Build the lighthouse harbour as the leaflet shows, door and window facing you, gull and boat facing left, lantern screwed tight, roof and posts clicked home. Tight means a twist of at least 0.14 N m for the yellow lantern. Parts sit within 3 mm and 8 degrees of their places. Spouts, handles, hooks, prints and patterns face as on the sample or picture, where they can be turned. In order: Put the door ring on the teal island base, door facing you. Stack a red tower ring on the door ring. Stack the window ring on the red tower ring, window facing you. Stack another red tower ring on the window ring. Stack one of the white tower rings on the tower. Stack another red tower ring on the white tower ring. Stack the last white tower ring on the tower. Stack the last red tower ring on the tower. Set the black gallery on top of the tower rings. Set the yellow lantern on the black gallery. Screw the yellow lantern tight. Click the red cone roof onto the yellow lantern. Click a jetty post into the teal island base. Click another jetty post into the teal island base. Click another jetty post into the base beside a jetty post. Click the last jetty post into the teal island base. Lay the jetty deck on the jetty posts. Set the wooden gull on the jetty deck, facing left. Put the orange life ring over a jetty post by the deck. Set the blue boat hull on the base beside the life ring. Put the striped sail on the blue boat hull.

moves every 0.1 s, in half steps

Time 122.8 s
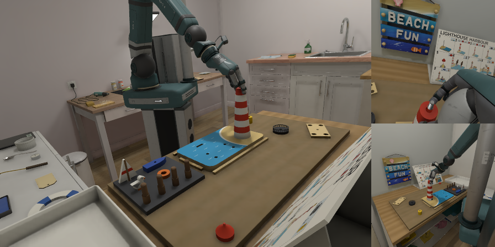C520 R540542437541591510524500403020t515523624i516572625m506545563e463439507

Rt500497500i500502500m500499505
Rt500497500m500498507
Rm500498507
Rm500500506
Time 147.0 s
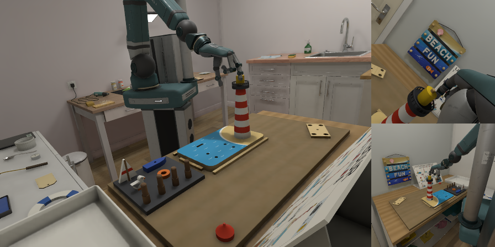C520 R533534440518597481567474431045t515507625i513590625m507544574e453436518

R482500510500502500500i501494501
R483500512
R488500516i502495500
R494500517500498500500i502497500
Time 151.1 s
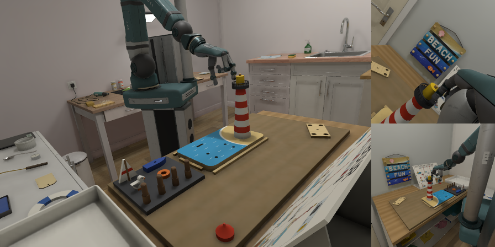C520 R530534447518597482568474432043t515507625i515585626m507544574e449436522

R516500512
R519500507500496500500
R519500502500496500500i501503499
R521500498
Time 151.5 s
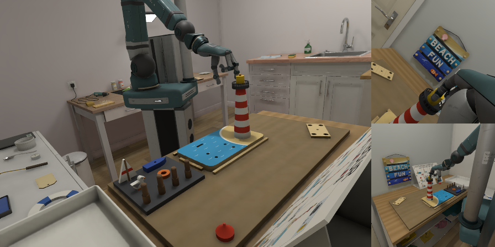C520 R533534448519597482570474434041t515507625i515582625m507544574e450436521

R520502494i501507499
R517500486i500508500
R512500484i499507500
R507500481i498506500
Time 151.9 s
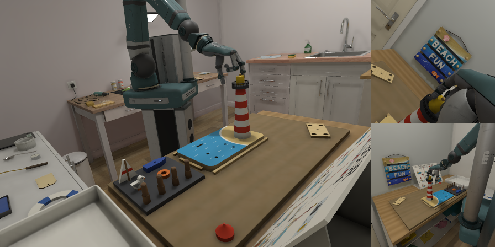C520 R537534447519597483571474434044t515507625i518587625m507544574e453436519

R503500479500504500500
R497500479i497502500
R491498481500504500500i497500500
R486498483500506500500i497498500
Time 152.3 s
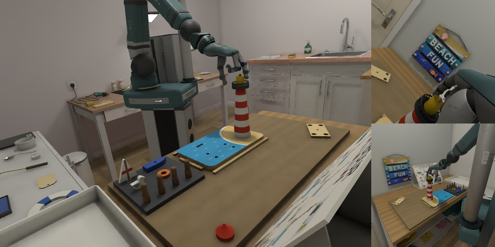C520 R537534443518597482570474433046t515507625i516593625m507544574e455436517

R484498486i498496500
R480498491500504500500i499494500
R478500496500504500500i500494500
R479500502i500493500
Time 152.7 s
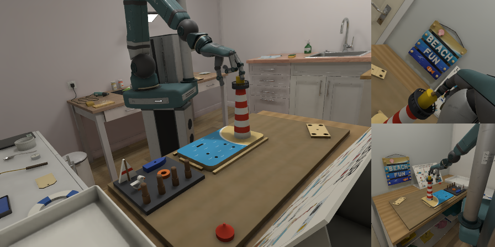C520 R534534440518597482567475431046t515507625i513591625m507544574e454436517

R481498507498502499500
R482500511i501494501
R484500515i502495501
R490500517
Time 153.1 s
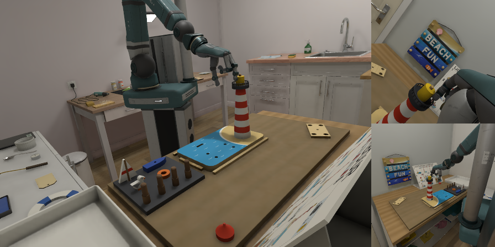C520 R530534442518597481567474430043t515507625i514585625m507544574e451436520

R494500517502498501500i502498500
R499498517i501502500
R501500516500496500500i500503500
R500500513
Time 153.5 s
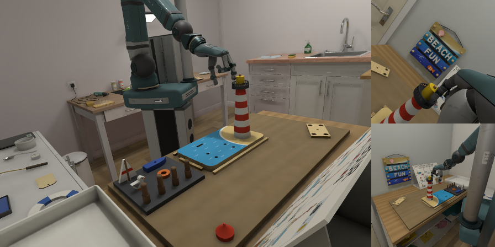C520 R530534446518597482568474431043t515507625i515585626m507544574e449436522

R496500509i500502500
R496500505
hold
hold
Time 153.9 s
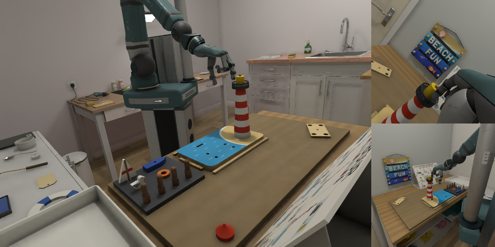C520 R529534447518597482568474432043t515507625i515587626m507544574e448436523

R503500497
R508500497
R511500501500498500500
R511500505500496500500
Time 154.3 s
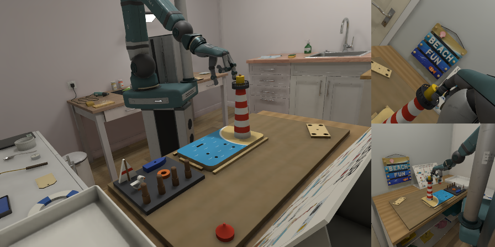C520 R530534447518597482569474432043t515507625i515585626m507544574e449436522

R514500509
R517502506500496500500
R517502501i500503500
R519500498500498500500
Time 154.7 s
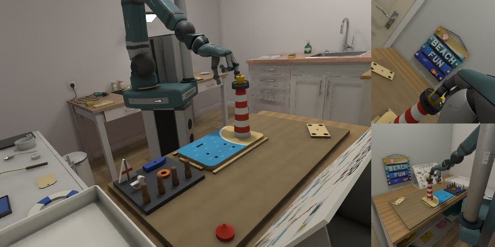C520 R533534448519597482570474434041t515507625i515582626m507544574e450436521

R519500493i500507499
R518500489i500509499
R519500493500498500500i499511499
R518500499500496500500i498511499
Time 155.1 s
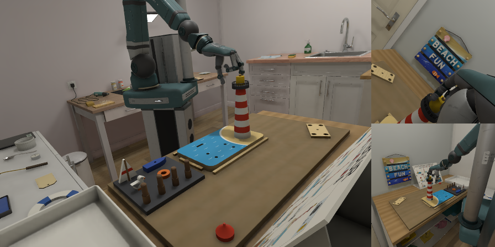C520 R537534447519597483571474435043t515507625i516586625m507544574e453436519

R510500502
Ri500499500
Ri500496501
Ri500495501
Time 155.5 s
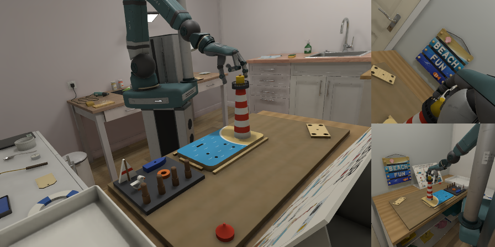C520 R538534448519597483572474436045t515507625i515590625m507544574e453436519

R500496500
R501478498498498504500
R503460495496494509500t500504500i500495500
R506464487494488517500t500510500i500489500
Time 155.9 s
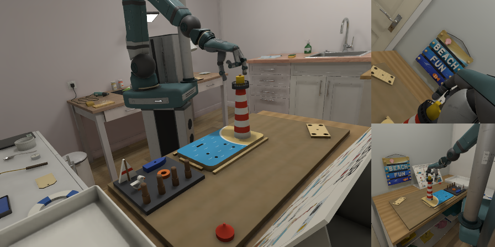C520 R538529447517597482574476438042t515507625i515586626m507544574e451436520

R508480484492482523500i500489500
R510492483488478525500t500509500i500490500
R508496482486476525500t500508500
R508498484487476523500t500506499i501490499m500500499
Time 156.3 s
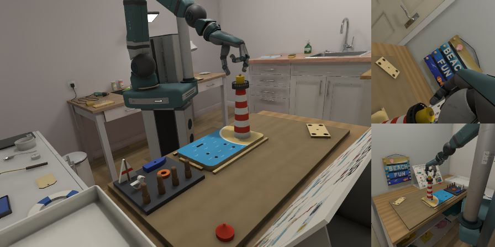C520 R540527443502597476587486452025t515519625i515573626m507544574e454436518

R507500485486476520500t500502500i500499500m499500500
R506500487483476518500t500501500
R505502489484474517500
R503508493482474516500
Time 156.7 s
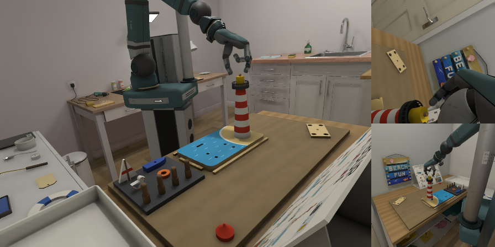C520 R541527440494593464595495470021t515521625i515571626m506544574e457437515

R503512493479474512500
R500516496478476510500
R499520497477478507500
R500522500480480506500
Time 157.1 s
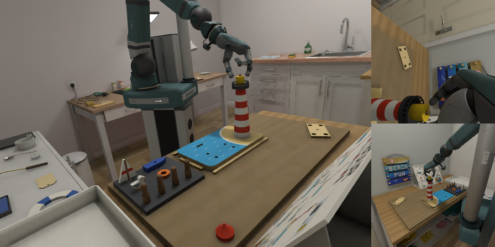C520 R541530438495585448599499488021t515522625i515572626m506544574e458437514

R499520502483486503500t500506500i500494500
R499510502491492500500
Rt500506500i500494500
R500500500500500500500t500505500i500494500
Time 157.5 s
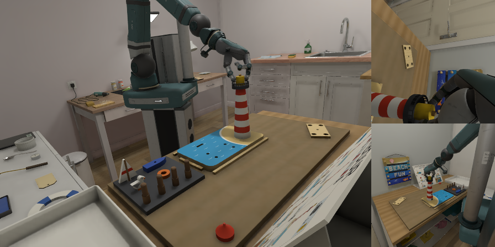C520 R541532438497581441600500495013t515527625i515568626m506543574e459437514

Rt500505500i500499500
Rt500508498i501491498
Rt502522492i504477491m501500497
Rt504534485i506465484
R499500502503502499500t505536483i507463481m500500497
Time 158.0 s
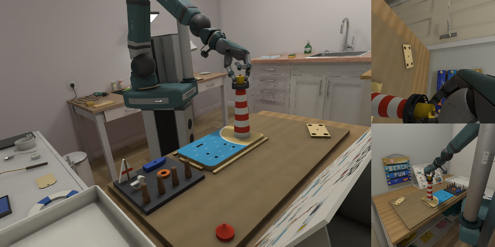C520 R541532438497581441600500495010t515530624i516565625m506544572e459437514

R500498500512510499500t504537483i506463482m500500497
R501496498523520497500t505536483m500500497
R500496496531528495500m500500497
R501496494536536494500m500500497
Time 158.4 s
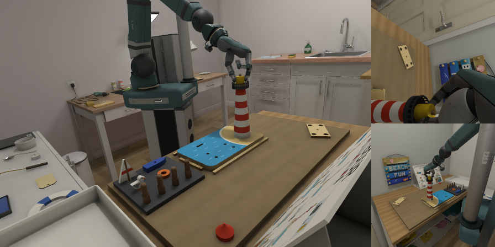C520 R541532438491591458598499479009t514530624i516565625m506544568e460437513

R501496494537540491500
R499498493534542489500m500500497
R498498495531542486500
R496498494529544485500m500500497
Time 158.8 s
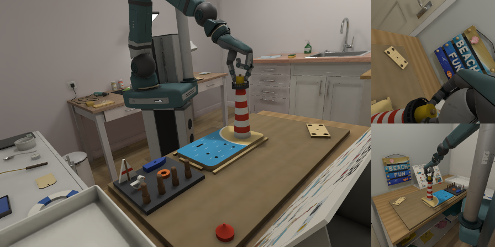C520 R541532437492598485586500449009t512530624i516565625m506544565e462438510

R496498494528544482500
R495500496524544480500t509537483m500501498
R494500495523546478500
R494500495522546477500
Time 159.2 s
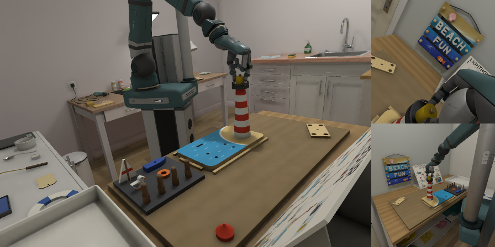C520 R541532437505600504565499424009t511530624i517564625m506545563e462438509

R493500497521544474500t512537483
R492502498519544473500
R492502498516544470500
R491502500513542466500
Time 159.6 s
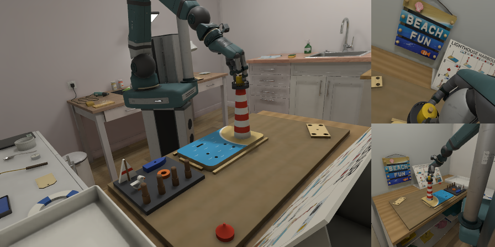C520 R541532437528595511537500407009t510530624i517564626m506545563e460438511

R491504500512540464500
R491504500510538463500t514536483
R491504500507530466500
R493504501504522473500
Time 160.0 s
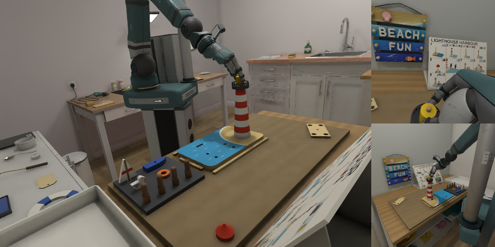C520 R540532437553585507513500401009t511531624i517565626m506545563e458437513

R496502500503512484500
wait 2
Rt511528489i503471488
Rt504510497i500490497
Rt500499500i499501500
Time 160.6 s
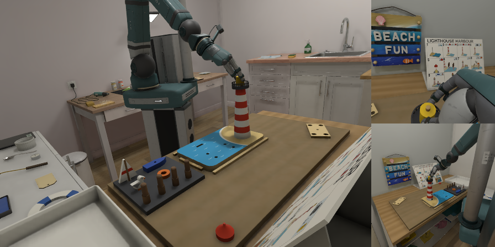C520 R540532437556582506510500401009t512531624i518566626m506545563e457437513

Rt500497500i499503500
Rt500495500i500505500
Rt502492500i499506499m500499505
Rt503493500i498503499m500499506
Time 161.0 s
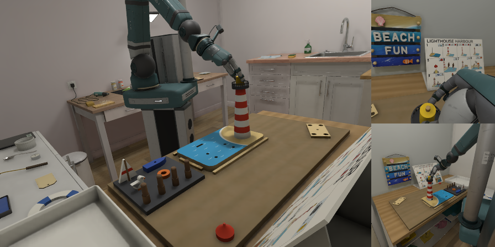C520 R540532437557582506510500400018t511525624i517571626m506544564e457437513

Rt503497501i498500500m500501507
R500500500499498502500t502500501i499499500m500500506
R503498499497486516500m500500505
R505496498494472532500t501501500m500500502
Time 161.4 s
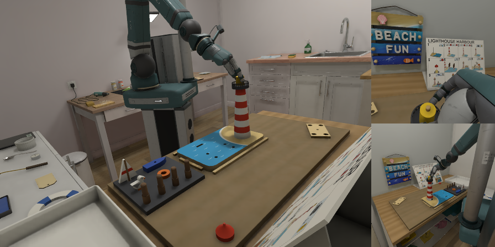C520 R540532437553585507514500401020t514522625i515571626m507544572e458437513

R507496499489458543500m500500502
R509496500485448548500
R509498500482444544500
R508498502478444538500
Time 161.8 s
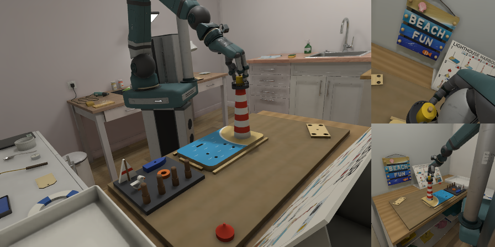C520 R541532437518598510548500412020t515523625i515571625m507544574e461438510

R507498503479450530500
R505498504484462521500t500505500i500495500
R503500503491478511500
Rt500505500i500495500
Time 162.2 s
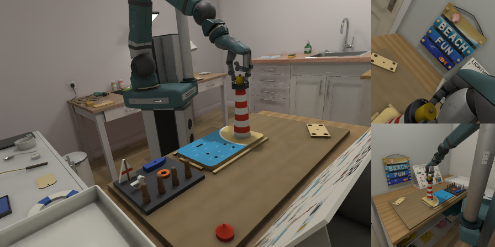C520 R541532437500600500571500430015t515526625i515568626m507544574e462438509

Rt500505500i500494500
Rt500502500i500499500
Rt501513496i502486496m500500499
Rt503527490i505473489m500500497
Rt505537483i507463482
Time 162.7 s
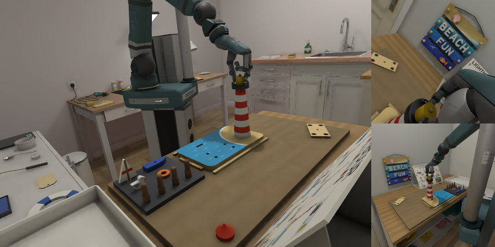C520 R541532437500600500571500430010t515530624i518565626m507544572e462438509

R500498500501502498500i505464482m500500497
R500498500506514492500m500500497
R498498499511526485500t504531487i505469486m500500497
R495500497516538479500t505532486i505468485m500500497
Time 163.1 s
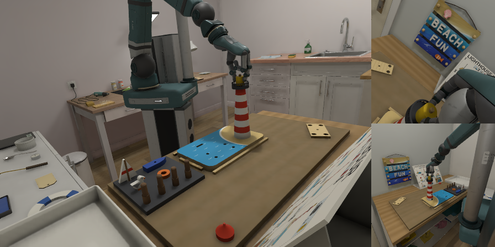C520 R541532437508600506561500421009t512530624i515565625m507544568e462438509

R493500497519544473500t507535484i506465483m500500497
R490500498517546468500t510535483i507464482m500500497
R490502498516546465500m500500497
R490502498514542465500t514534484m500500497
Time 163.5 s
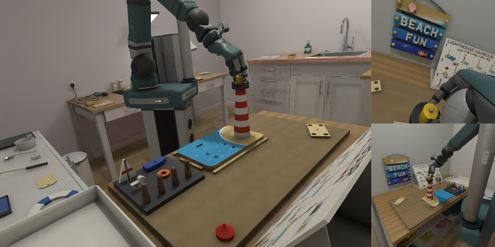C520 R541532437534593511532500405007t506532622i516565625m507544565e459437511

R487502499510540463500
R486504498508534464500
R487504499504526471500t519533485i506464482m500501499
R490502498503514484500
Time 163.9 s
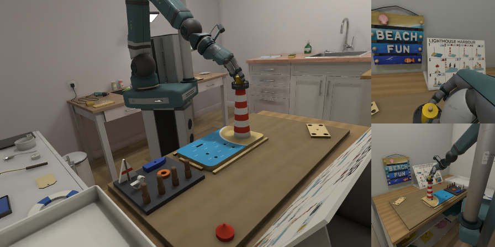C520 R541532438556583507511500401007t506533622i516566626m507545563e457437513

R493502497
R495502497499502497500
Rt519532485
hold
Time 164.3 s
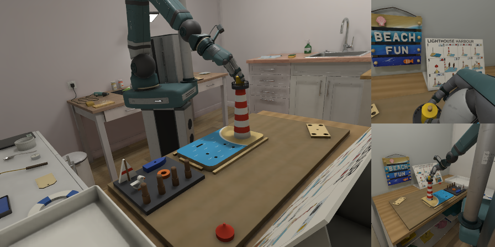C520 R541532437557582506510500401007t508533622i516566626m507545562e457437513

Rt515525490i504471488
Rt505509498i501490497
Rt499499500i501501500
Rt499498500i501503500
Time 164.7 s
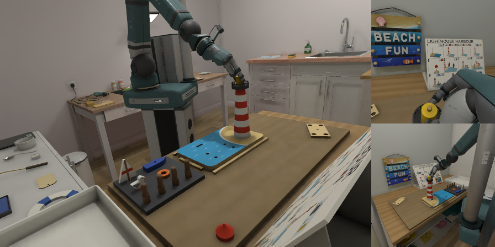C520 R541532437557582506510500401010t507531623i516567626m507545562e457437513

Rt499496500i500505500
Rt504490501i500507500m500499505
Rt507490501i500504499m500499506
Rt507493501i499500499m500500507
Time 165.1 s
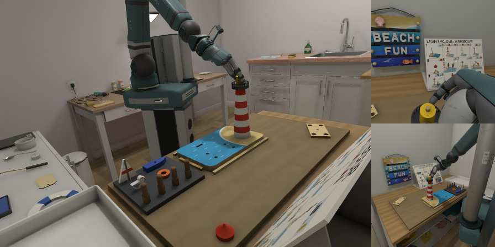C520 R540532437557582506509500400021t512522623i516574625m507544567e457437513

R498496499t505495501m500500506
R495474496499500502500t502499501m500500505
R489452486498502504500t501496501i500505501m499500504
R470448464498506508500
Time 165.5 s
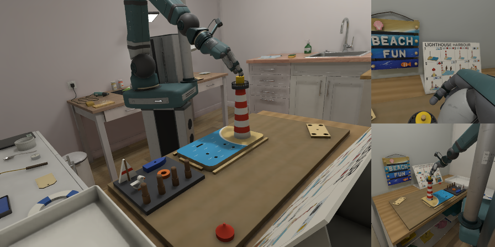C520 R539527436556582505509500400025t515519624i515574625m506544573e455436516

R453460439500508513500t500497500i500504500m500500501
R455492420500508515500
R462524410500506515500
R470546407499502517500
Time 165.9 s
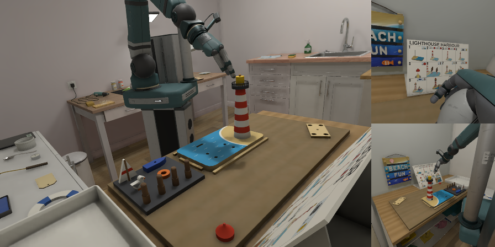C520 R529526418546589502504501400030t515516624i515578625m506544574e457437511

R472552408497500516500
R472554408498500514500
R472554408498500514500
R475556407498498514500
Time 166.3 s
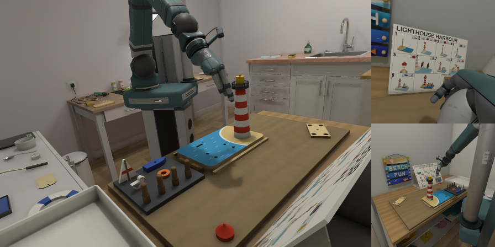C520 R524538398536593502505501400030t515516624i515578625m506544574e464443494

R474556409498496514500
R474554409498494514500
R474554409498494514500
R474556409498492514500
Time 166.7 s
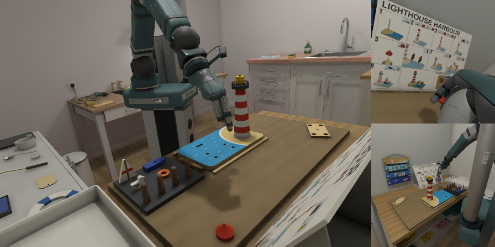C520 R519549381526596503508501400030t515516624i515578625m506544574e469453477

R476556409498492514500
R475554411496490514500
R475554411496490514500
R476556409496490514500
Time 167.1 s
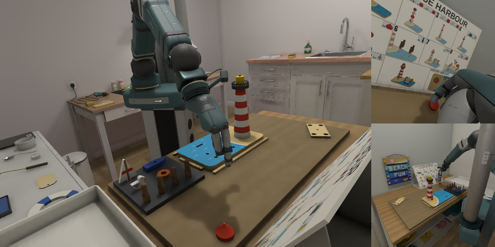C520 R513562359514599503516501401030t515516624i515578625m506544574e471468461

R476556409496488514500
R477554410495486515500
R478552413494486513500
R481546427495490511500
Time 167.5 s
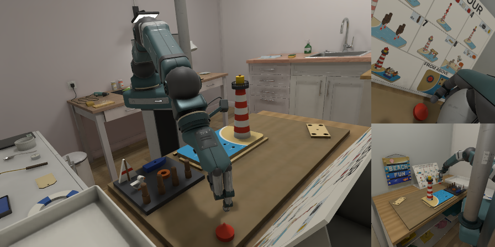C520 R508574340503600502525501403030t515516624i515578625m506544574e471490448

R485534447496492509500
R492516470
hold
hold
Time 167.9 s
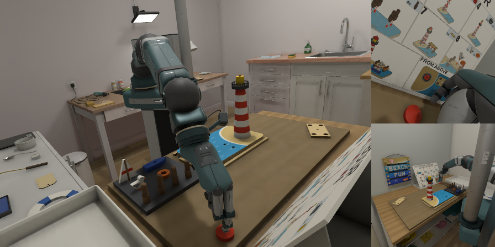C520 R506577335500600501528501404030t515516624i515578625m506544574e471502444

hold
R507522499500498500500
R513540500
R513546501
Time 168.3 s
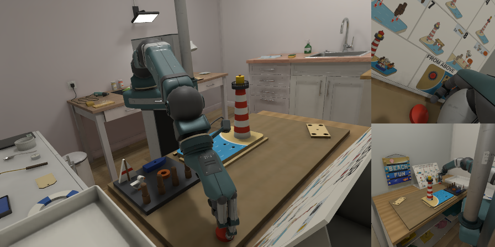C520 R508583335500600501529501404030t515516624i515578625m506544574e472506443

R506536501
R503520499
R500506500
hold
